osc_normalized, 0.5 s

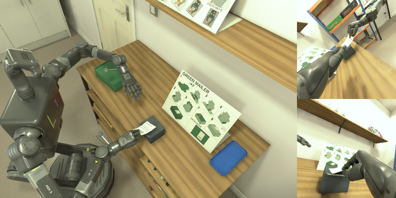R 510 -55 932, 64 58 -51, 62 1 79, 0, tips 14 39 124, 21 46 124, 6 44 63, -10 41 57, -22 41 52. L 462 223 937, 11 -24 -97, -42 87 -26, 30, tips 55 -104 74, 27 -143 97, 4 -154 102, -17 -145 97, -40 -123 85. Base. Camera 538 -637 1932, 3 63 -78, 100 -6 0

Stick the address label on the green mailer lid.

[-0.091, -0.016, 0.339, 0.000, -0.005, -0.132, 1.00, -0.014, -0.037, 0.011, -0.007, 0.041, 0.014, 0.000, 0.002, 0.008, -0.003, 0.003, 0.004, 0.002, -0.001, 0.003, 0.000, 0.000, 0.000, 0.000, 0.000, 0.000, 0.39, 0.000, 0.000, 0.000, 0.000, 0.000, 0.000, 0.000, 0.000, 0.000, 0.000, 0.000, 0.000, 0.000, 0.000, 0.000, 0.000, 0.000, 0.000]
